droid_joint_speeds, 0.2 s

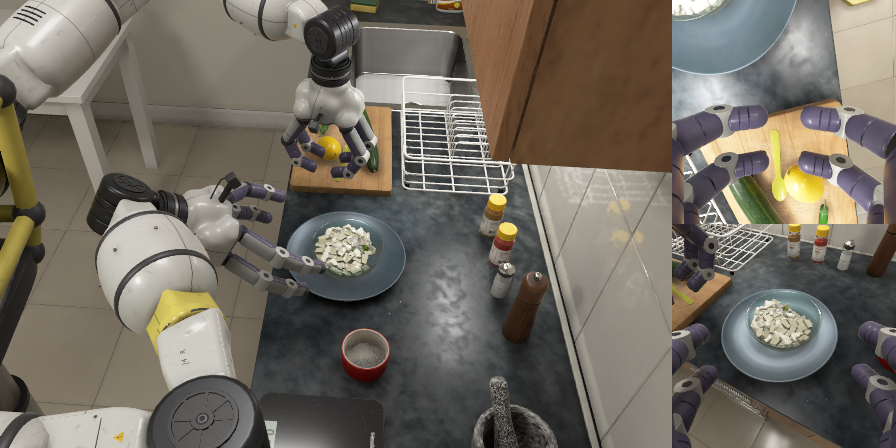R joints 94 2 -94 121 -144 94 9, 592 195 128, 77 30 -56, 36 -93 0, 182, tips 29 -104 235, 29 104 235, -29 104 235, -29 -103 235. L joints 118 56 -116 101 -75 85 -160, 681 472 84, -1 -1 -100, -93 36 1, 33, tips 29 29 210, 29 -30 210, -29 -30 211, -29 30 210. Torso joints 617. Camera 635 -623 987, 4 71 -71, 100 -4 2

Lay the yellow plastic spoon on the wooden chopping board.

[-0.01, 0.00, -0.01, 0.00, -0.01, -0.01, 0.00, 0.10, 0.000, 0.000, 0.000, 0.000, 0.000, 0.000, 0.000, 0.000, 0.000, 0.000, 0.000, 0.000, 0.20, 0.07, 0.09, 0.12, 0.12, 0.22, 0.08, 0.83, 0.000, 0.000, 0.000, 0.000, 0.000, 0.000, 0.000, 0.000, 0.000, 0.000, 0.000, 0.000, 0.007]
